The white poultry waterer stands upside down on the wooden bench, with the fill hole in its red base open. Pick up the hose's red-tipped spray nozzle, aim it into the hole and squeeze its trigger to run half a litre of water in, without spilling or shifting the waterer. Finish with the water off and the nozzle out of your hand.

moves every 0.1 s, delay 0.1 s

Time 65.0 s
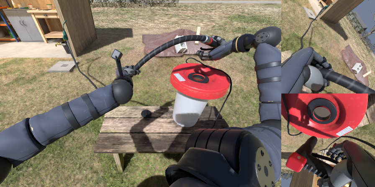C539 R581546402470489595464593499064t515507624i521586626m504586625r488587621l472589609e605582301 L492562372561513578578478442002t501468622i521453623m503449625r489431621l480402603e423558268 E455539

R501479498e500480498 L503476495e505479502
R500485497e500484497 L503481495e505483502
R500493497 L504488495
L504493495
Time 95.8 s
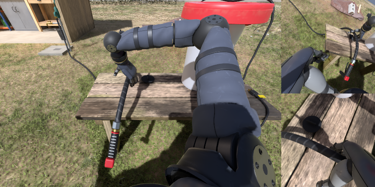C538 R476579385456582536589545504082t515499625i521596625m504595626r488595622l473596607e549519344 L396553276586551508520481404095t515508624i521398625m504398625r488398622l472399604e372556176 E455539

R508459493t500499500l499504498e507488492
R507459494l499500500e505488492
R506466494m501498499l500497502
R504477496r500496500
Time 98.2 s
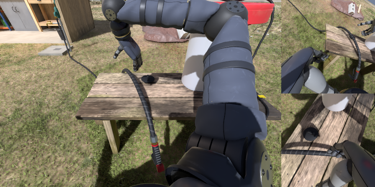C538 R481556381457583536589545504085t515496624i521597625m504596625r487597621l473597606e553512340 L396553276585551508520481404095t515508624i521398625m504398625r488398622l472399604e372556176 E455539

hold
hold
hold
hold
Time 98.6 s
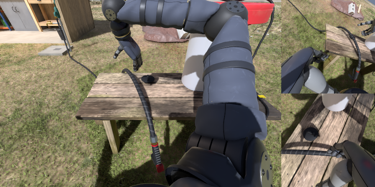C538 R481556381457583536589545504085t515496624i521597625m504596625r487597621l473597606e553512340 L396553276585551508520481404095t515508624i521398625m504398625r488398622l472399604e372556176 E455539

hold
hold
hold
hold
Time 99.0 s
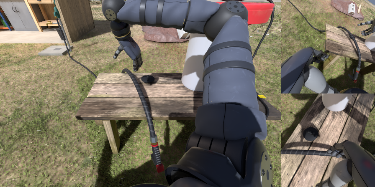C538 R481556381457583536589545504085t515496624i521597625m504596625r487597621l473597606e553512340 L396553276585551508520481404095t515508624i521398625m504398625r488398622l472399604e372556176 E455539

hold
hold
hold
hold
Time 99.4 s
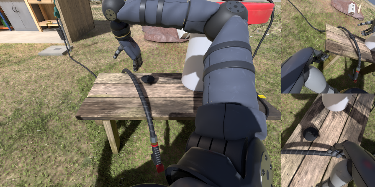C538 R481556381457583536589545504085t515496624i521597625m504596625r487597621l473597606e553512340 L396553276585551508520481404095t515508624i521398625m504398625r488398622l472399604e372556176 E455539

done
